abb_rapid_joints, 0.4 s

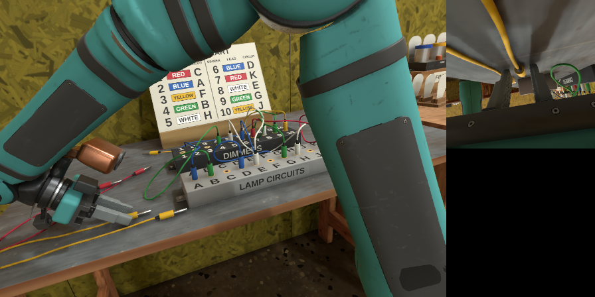R joints -46 14 105 -24 106 153, 499 333 16, -17 -75 -64, 97 -23 0, 28. Camera 4 355 312, 81 -46 -36, -53 -84 -11
MoveAbsJ [-46.4,13.8,105.0,-23.9,105.6,152.7], vmax, fine, tool0;
g_MoveTo 28.2;

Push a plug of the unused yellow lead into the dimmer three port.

MoveAbsJ [-46.3,13.8,105.0,-24.0,105.6,152.6], vmax, fine, tool0;
g_MoveTo 0.2;
